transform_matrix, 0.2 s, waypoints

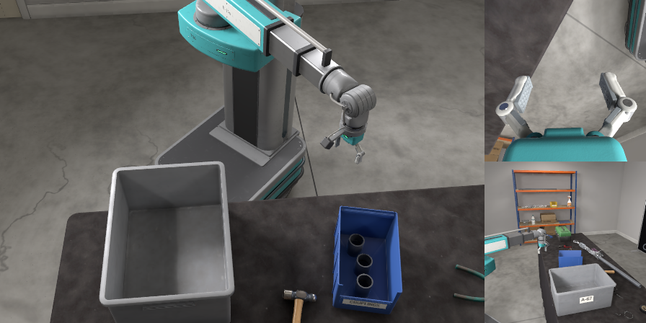R 228 640 167, 0 0 -100, -18 -98 0, 70. Camera 1157 1052 1237, -50 -43 -75, -65 76 0
matrix: 0.983 -0.183 -0.001 0.228 -0.183 -0.983 -0.001 0.640 -0.001 0.001 -1.000 0.167; gripper: 0.070

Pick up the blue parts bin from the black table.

matrix: 0.880 -0.476 0.004 0.267 -0.476 -0.880 0.003 0.690 0.003 -0.004 -1.000 0.167
